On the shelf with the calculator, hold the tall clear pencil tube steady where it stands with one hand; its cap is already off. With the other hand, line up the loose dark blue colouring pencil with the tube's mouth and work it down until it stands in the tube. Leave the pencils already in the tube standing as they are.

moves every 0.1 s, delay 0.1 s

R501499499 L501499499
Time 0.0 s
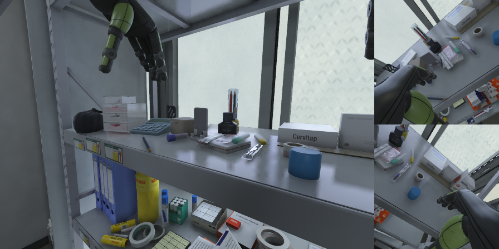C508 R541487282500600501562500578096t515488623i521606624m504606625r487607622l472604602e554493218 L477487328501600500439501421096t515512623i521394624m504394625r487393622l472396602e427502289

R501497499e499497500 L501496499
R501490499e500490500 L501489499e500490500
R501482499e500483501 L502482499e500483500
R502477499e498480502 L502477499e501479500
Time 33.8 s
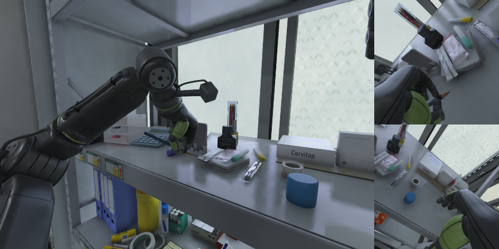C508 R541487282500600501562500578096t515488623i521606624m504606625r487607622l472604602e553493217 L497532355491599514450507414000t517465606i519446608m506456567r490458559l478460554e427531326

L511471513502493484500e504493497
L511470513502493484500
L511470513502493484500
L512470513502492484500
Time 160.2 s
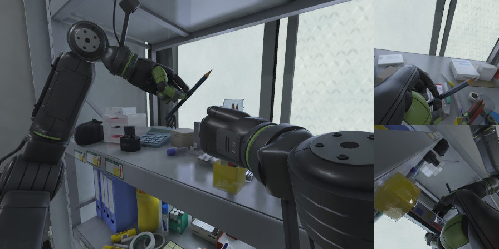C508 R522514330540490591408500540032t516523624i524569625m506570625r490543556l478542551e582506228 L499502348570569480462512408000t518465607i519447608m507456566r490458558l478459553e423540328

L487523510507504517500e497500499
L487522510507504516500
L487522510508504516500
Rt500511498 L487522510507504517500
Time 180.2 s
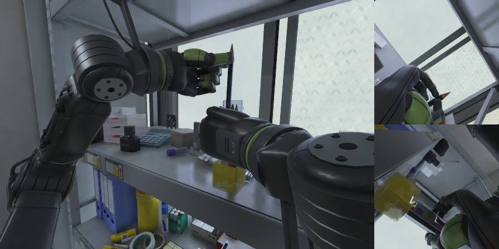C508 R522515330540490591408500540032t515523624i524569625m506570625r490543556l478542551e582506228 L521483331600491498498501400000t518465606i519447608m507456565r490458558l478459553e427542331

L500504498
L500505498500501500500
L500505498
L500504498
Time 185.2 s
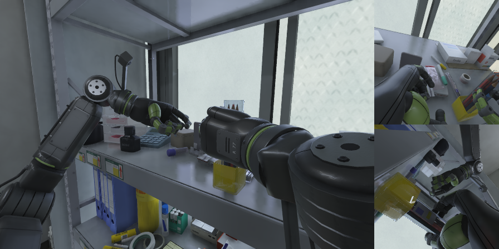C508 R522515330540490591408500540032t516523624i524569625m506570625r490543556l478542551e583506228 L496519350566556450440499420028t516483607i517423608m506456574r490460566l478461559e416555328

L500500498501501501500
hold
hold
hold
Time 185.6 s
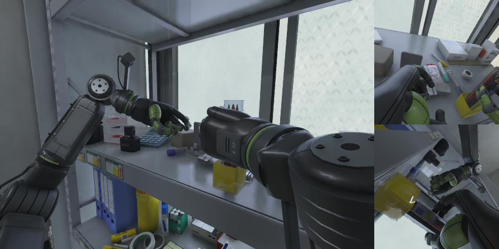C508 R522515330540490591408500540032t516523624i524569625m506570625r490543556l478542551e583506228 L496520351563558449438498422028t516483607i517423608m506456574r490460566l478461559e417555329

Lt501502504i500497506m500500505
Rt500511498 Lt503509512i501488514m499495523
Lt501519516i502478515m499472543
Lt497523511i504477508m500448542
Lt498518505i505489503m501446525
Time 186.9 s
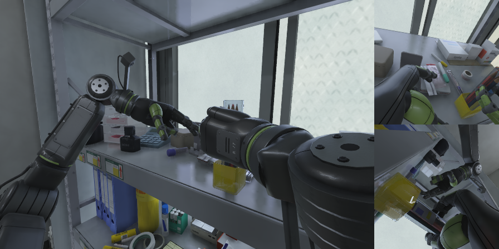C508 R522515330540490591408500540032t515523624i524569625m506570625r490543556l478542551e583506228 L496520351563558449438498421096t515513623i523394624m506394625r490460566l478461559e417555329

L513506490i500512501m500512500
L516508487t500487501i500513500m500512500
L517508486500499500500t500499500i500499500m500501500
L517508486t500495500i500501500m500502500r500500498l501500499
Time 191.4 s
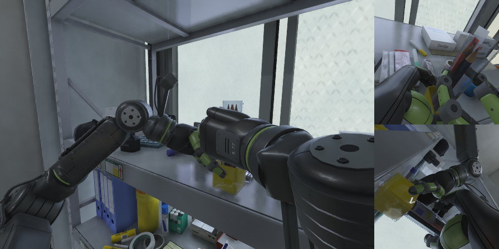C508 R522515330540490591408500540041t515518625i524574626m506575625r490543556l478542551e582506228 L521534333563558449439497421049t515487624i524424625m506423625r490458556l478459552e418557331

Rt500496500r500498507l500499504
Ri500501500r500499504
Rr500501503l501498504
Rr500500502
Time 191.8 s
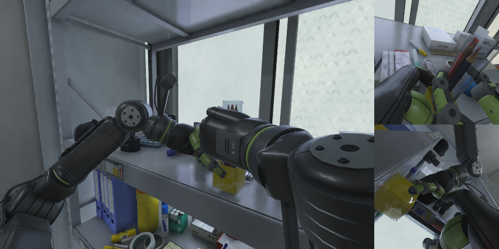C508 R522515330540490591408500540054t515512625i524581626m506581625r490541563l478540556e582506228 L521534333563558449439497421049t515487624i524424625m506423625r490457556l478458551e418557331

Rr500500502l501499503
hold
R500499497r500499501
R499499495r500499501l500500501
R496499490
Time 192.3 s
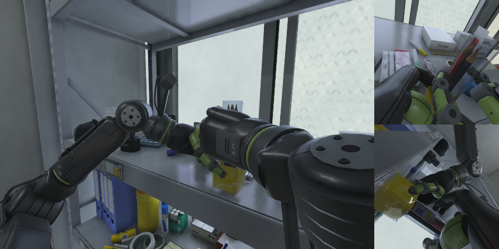C508 R522515330540490591408500540054t515512625i524581626m506582625r490541565l479539559e582506228 L521534333563558449439497421049t515487624i524424625m506423625r490457556l478458551e418557331

R494499484
R493499481
R493499480
R496499480
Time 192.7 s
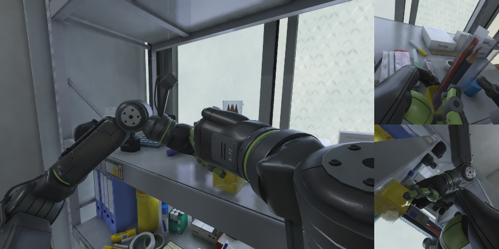C508 R519515324540490591408500540054t515512625i524581626m506582625r490540566l479539560e582504225 L521534333563558449439497421049t515487624i524424625m506423625r490457556l478458551e418557331

R501497479500499500500
R513495476500497500500
R525492473500496500500
R534490469500495500500
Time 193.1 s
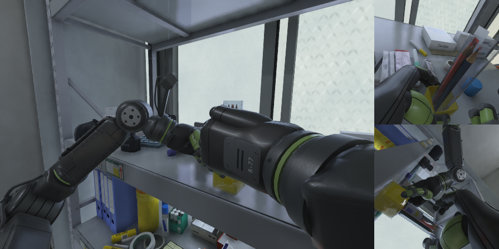C508 R522514314537490592407500537054t515512625i524581626m506582625r490540566l479539560e586504218 L521534333563558449439497421049t515487624i524424625m506423625r490457556l478458551e419557331

R538490466500495500500
R536490467500495500500
R531490471500495500500
R523492478500496500500e509512462
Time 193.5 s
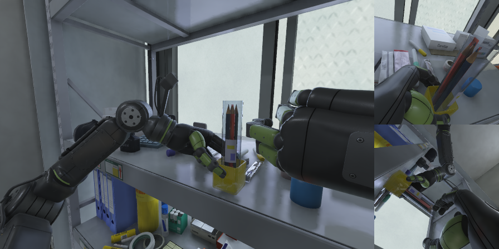C508 R537510301529490595404500529054t515512625i524581626m506582625r490540566l479539560e599511198 L521534333563558449439497421049t515487624i524424625m506423625r490457556l478458551e418557331

R516495485e501505471
R508497492e498501484
Re499500495
hold
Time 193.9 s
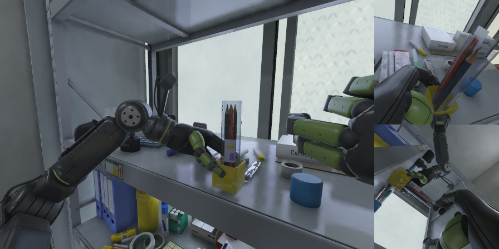C508 R543508296527490596404500527054t515512625i524581626m506582625r490540566l479539560e602514186 L520534333563558449439497421049t515487624i524424625m506423625r490457556l478458551e418557331

hold
hold
Le497495497
Le494490494
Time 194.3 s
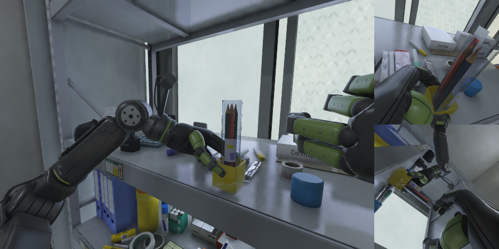C508 R543508296527490596404500527054t515512625i524581626m506582625r490540566l479539560e602514185 L521534333563558449439497421049t515487624i524424625m506423625r490457556l478458551e418557331

L500499498501500500500e493490493
Le494492494
Le495491494
Le495491494
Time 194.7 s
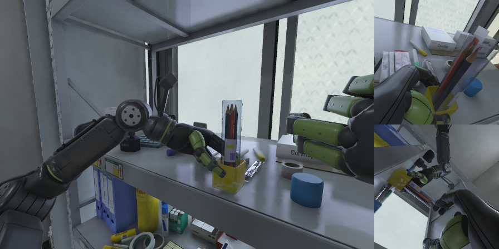C508 R543508296527490596404500527054t515512625i524581626m506582625r490540566l479539560e602514185 L521534333563558449439497421049t515487624i524424625m506423625r490457556l478458551e415554328

Le496491494
Le495491493
Le495491493
Le496491494
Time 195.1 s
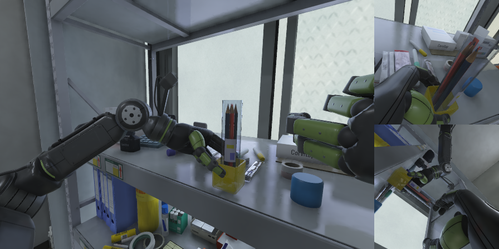C508 R543508296527490596404500527054t515512625i524581626m506582625r490540566l479539560e602514185 L520534333563558449439497421049t515487624i524424625m506423625r490457556l478458551e413549326

L501499498
hold
hold
L500492498500499500500
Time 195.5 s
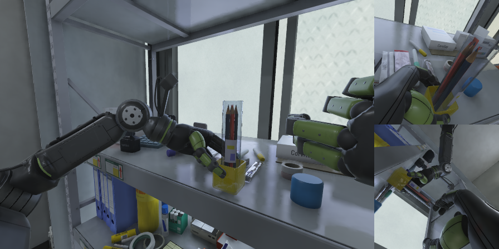C508 R543508296527490596404500527054t515512625i524581626m506582625r490540566l479539560e602514186 L521534333563558449439497421049t515487624i524424625m506423625r490457556l478458551e412548324

L500484498500497500500
L500480498500496500500
L500479497500496500500e503486496
L500478498500495500500
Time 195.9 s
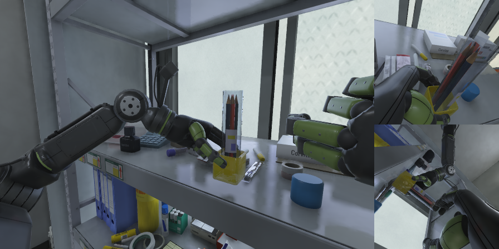C508 R543508296527490596404500527054t515512625i524581626m506582625r490540566l479539560e602514185 L521528333565558452442497418049t515487624i524424625m506423625r490457556l478458551e413545324

L501481499500494500500
L503485502500492500500
L504488504501491500500
L505492507501490500500e506495502
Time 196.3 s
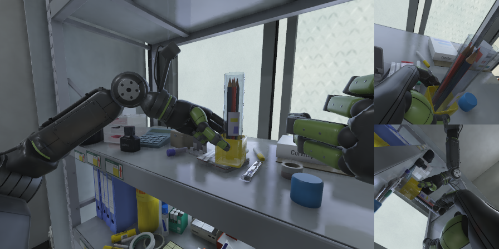C508 R543508296527490596404500527054t515512625i524581626m506582625r490540566l479539560e602514186 L521521334570558459451497413049t515487624i524424625m506423625r490457556l478458551e415539322

L507494508500488500500
L507496509500487500500
L507496509501487500500
L507496508500487500500e509494503
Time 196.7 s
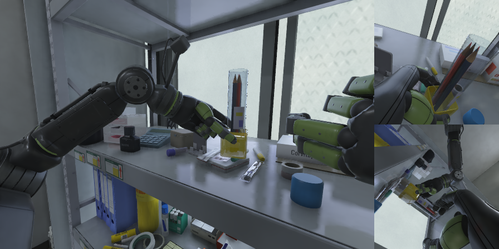C508 R543508296527490596404500527054t515512625i524581626m506582625r490540566l479539560e602514185 L524519339576558473468498405049t515487624i524424625m506423625r490457556l478458551e417536322

L508496508500487500500
L508497509500488500500
L508497509500488500500
L507496509500487500500
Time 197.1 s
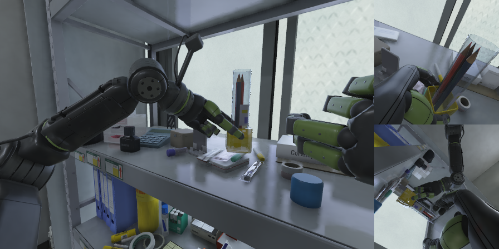C508 R543508296527490596404500527054t515512625i524581626m506582625r490540566l479539560e602514185 L528518345580558488487497401049t515487624i524424625m506423625r490457556l478458551e421532323

L508495509501487500500
L508496509501487500500
L508496509500487500500
L507496509500487500500
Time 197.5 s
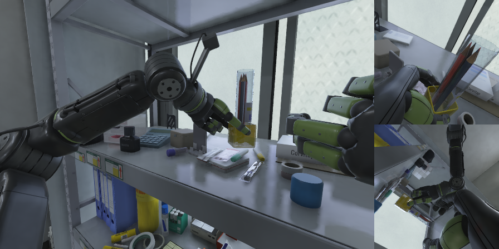C508 R543508296527490596404500527054t515512625i524581626m506582625r490540566l479539560e602514186 L531516351581558504507498400049t515487624i524424625m506423625r490457556l478458551e426527322

L508496509500487500500
L508496510500487500500e517484494
L508497511500487500500e518484494
L508497513501487500500e519486496
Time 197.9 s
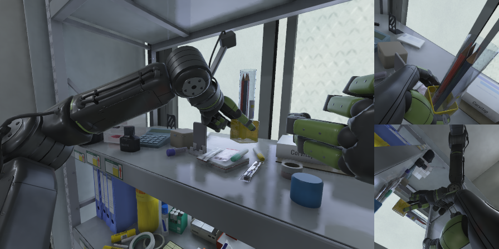C508 R543508296527490596404500527054t515512625i524581626m506582625r490540566l479539560e601514185 L535515356579558520527497404049t515487624i524424625m506423625r490457556l478458551e433520321

L509498515500487501500e522488497
L510499518500487500500e524490498
L510500520500487500500e525491498
L510499522500487500500
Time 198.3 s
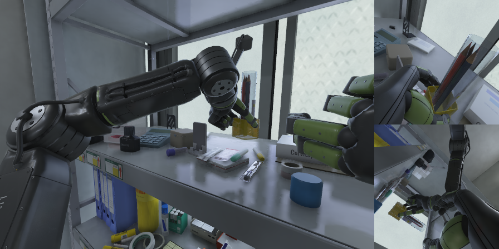C508 R543508296527490596404500527054t515512625i524581626m506582625r490540566l479539560e601514186 L539515365573558535545497411049t515487624i524424625m506423625r490457556l478458551e443515319

L510499524500488500500
L511500525501488500500
L511501525501487500500
L511500525500487500500
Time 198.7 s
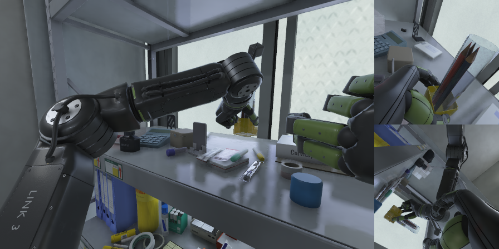C508 R543508296527490596404500527054t515512625i524581626m506582625r490540566l479539560e601514185 L543515377565558549561498421049t515487624i524424625m506423625r490457556l478458551e455512319

L510500526500487500500e537500497
L510501527501487500500
R499499498500499500500 L508502528501488500500
L504504528500489500500
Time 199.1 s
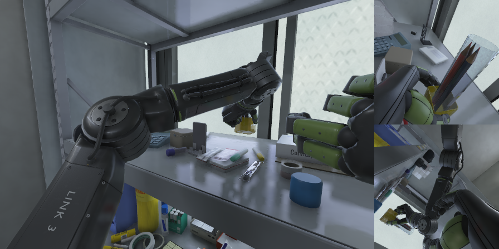C508 R543508296527490596404500527054t515512625i524581626m506582625r490540566l479539560e601514185 L547516390554559560576498435049t515487624i524424625m506423625r490457556l478458551e471513319

L500506528500491500500
L497508527501494500500
L494509525501496499500
L492509524501497499500
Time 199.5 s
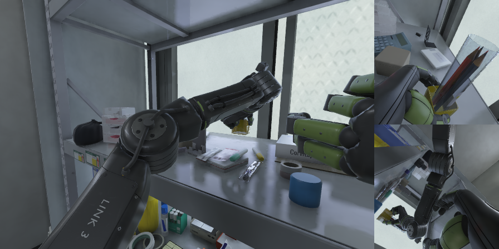C508 R543508296526490596404500526054t515512625i524581626m506582625r490540566l479539560e601514185 L547519402546559566583498444049t515487624i524424625m506423625r490457556l478458551e484518320

L491510523501497500500
R499499499 L492510522500497500500
L493511519500498500500
L495512513
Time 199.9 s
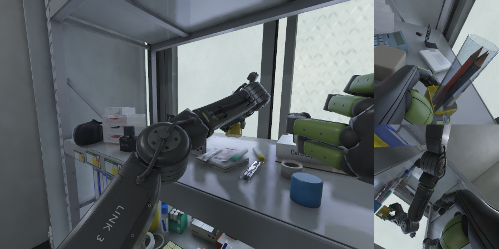C508 R543508296526490596404500526054t515512625i524581626m506582625r490540566l479539560e601514185 L544524413544559568585498448049t515487624i524424625m506423625r490457556l478458551e489524322

L496512509
L497510505
L498510502500499500500m501508498
hold
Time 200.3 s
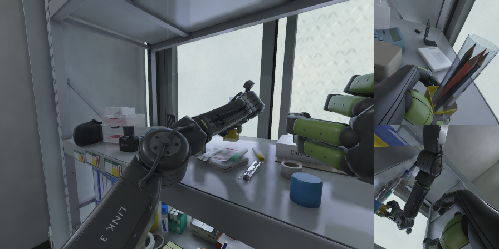C508 R543508296526490596404500526054t515512625i524581626m506582625r490540566l479539560e601514185 L543530417543558569585498448049t515487624i524424625m506423625r490457556l478458551e488527325

L499501498
hold
hold
hold
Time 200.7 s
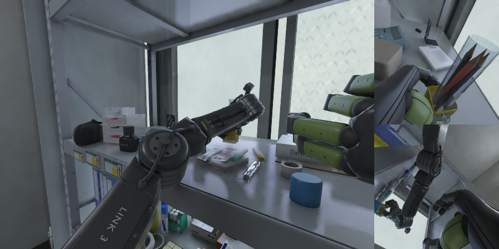C508 R543508296526490596404500526054t515512625i524581626m506582625r490540566l479539560e601514185 L543531417543559569586498449049t515487624i524424625m507423625r490457556l478458551e488528325

hold
hold
L498499499
Lt503481497
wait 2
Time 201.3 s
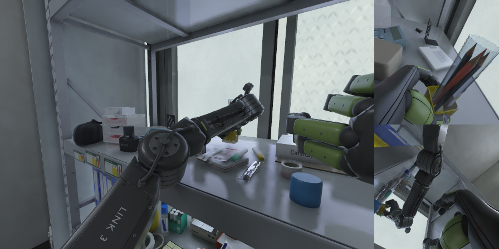C508 R543508296526490596404500526054t515512625i524581626m506582625r490540566l479539560e601514185 L543531417543559569586498449049t515487624i524424625m507423625r490457556l478458551e488528326

hold
L499500499
L499502499
L499503498
L499502498
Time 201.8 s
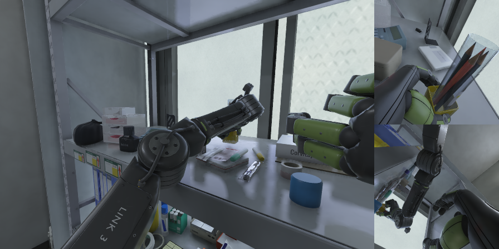C508 R543508296526490596404500526054t515512625i524581626m506582625r490540566l479539560e601514185 L543531418543559569586498449049t516487624i524424625m507423625r490457556l478458551e488528326

L499501499
L499501499
L499501498
L499501498
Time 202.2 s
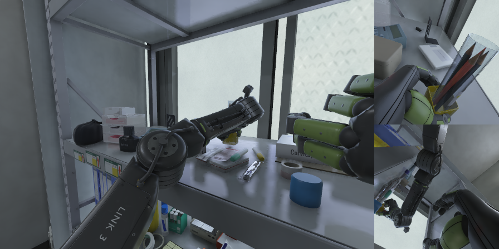C508 R543508296526490596404500526054t515512625i524581626m506582625r490540566l479539560e601514185 L543533418543559569586498449049t516487624i524424625m507423625r490457556l478458551e487528326

L498501498
L499499499
Lt500481497
hold
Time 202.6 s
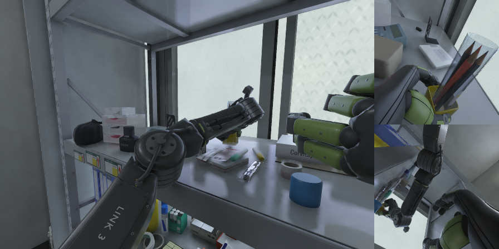C508 R543508296526490596404500526054t515512625i524581626m506582625r490540566l479539560e601514185 L543533418543558569586498449049t517487624i524424625m507423625r490457556l478458551e487528327

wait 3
Lt500483498i498509499m499507499
Lt500492500i499504500m500503500
Lt500501500i500499500m500499500
Lt500503500i501498500m500498500
L499499499t500504500i500496500m500496500
Lt500508500i500490500m500491500r500501502l500501501
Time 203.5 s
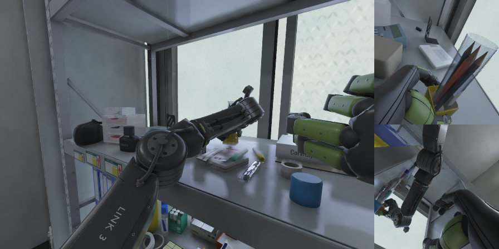C508 R543508296526490596404500526054t515512625i524581626m506582625r490540566l479539560e601514185 L543533418543559569586498449054t516490625i524421625m507421625r490457556l478458551e487528326

Lt499504500i500492500r500502506l501502505
Lr500501504l500501504
Lm499499500r500503504l500501503
L498498498t500499500r500502504l501502503
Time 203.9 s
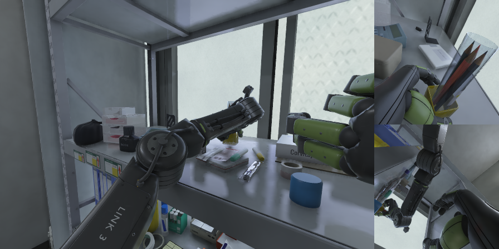C508 R543508296526490596404500526054t515512625i524581626m506582625r490540566l479539560e601514185 L543533418543559569586498449067t515495625i524413626m507413625r490458560l478460555e487529326

hold
L499498499l501501502
L499497499r500500502l500500501
L499493499l500499501
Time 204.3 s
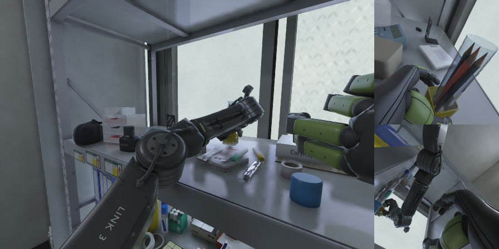C508 R543508296526490596404500526054t515512625i524581626m506582625r490540566l479539560e601514185 L543533418543559569586498449066t515494625i524413626m506413625r490460564l479462558e487528326

L499487498
L500483498501500499500r500499501l500499501
L499481498502500499500
L499480498504501498500
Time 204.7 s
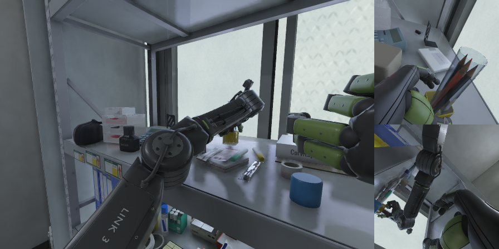C508 R543508296526490596404500526054t515512625i524581626m506582625r490540566l479539560e601514185 L543527418543558569586498449066t515494625i524413626m506413625r490460566l479461559e490528325

L499477497507501497500
L499476497508500497500
L499477497508500496500
L500479497507501496500
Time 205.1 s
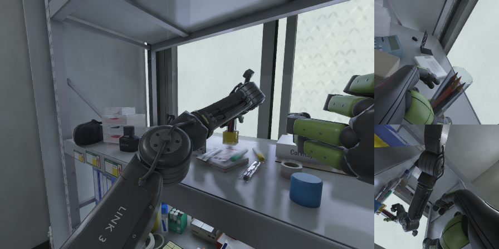C508 R543508296526490596404500526054t515512625i524581626m506582625r490540566l479539560e601514185 L543517417546549574585499448066t515494625i524413626m506413625r490460566l478461559e490526323

L499483498505501497500
L499490498503500499500
L499495499
L499498499
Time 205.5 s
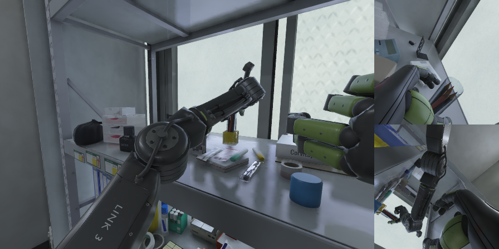C508 R543508296526490596404500526054t515512625i524581626m506582625r490540566l479539560e601514185 L543511417548543577585500447066t515494625i524413626m506413625r490460566l478461559e488524323

hold
hold
hold
Lt500495500i500505500m500505500
hold
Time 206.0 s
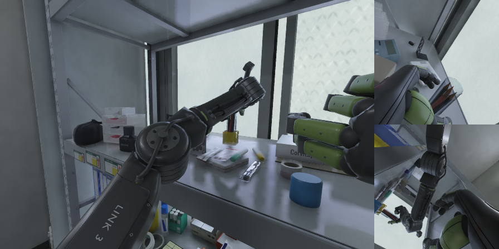C508 R543508296526490596404500526054t515512625i524581626m506582625r490540566l479539560e601514185 L543511417548543577585500447066t515494625i524413626m506413625r490460566l478461559e489524322

Lm500505500
Lt500496500i500505500m500505500
Lt500496500i500505500m500505500
Lt500496500i500505500m500505500
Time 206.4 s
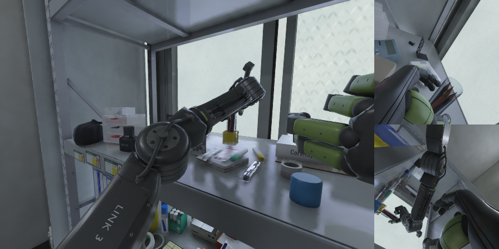C508 R543508296526490596404500526054t515512625i524581626m506582625r490540566l479539560e601514185 L543511417548543577585500447053t515488625i524420626m506420625r490460566l478461559e489524322

Lt500496500i500505500m500505500
Lt499496500i500505500m500505500
Lt499496500i500506500m500505500
Lt500496500i500506500m500505500
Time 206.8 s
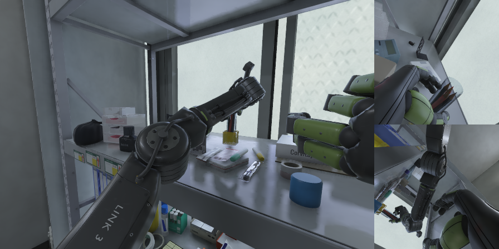C508 R543508296526490596404500526054t515512625i524581626m506582625r490540566l479539560e601514185 L543511417548543577585500447042t515483625i524426626m506427625r490460566l478461559e489524322

Lt500495500i500506500m500505500
Lt500495500i500506500m500505500
Lt500500499i500501500m500505500
Lt500497499i499503499m500501499
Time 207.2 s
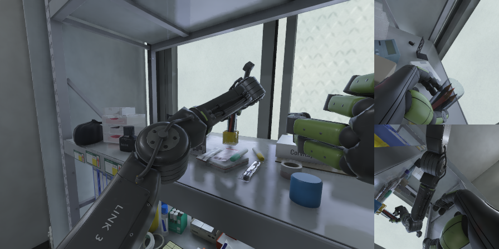C508 R543508296526490596404500526054t515512625i524581626m506582625r490540566l479539560e601514185 L543511417548543577585500447034t515481625i524431626m506432626r490460566l478461559e489524322

Lt501491499i499504499m500502499r500500499l501500499
Lt501486498i499506498m500503498r500500497l501500497
Lt501486497i499507498m500505498
Li499508498r500500497l501500497
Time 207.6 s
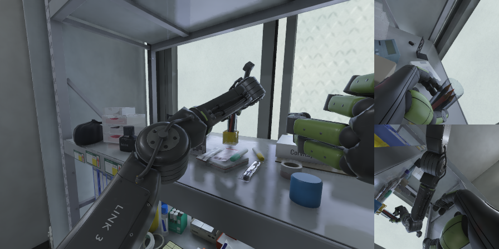C508 R543508296526490596404500526054t515512625i524581626m506582625r490540566l479539560e601514185 L543511417548543577585500447032t515479624i524432625m506432625r490460564l479461557e489524322

Lt501487498r500500497
Lr500500497l500500498
hold
Lr500500497l500500498
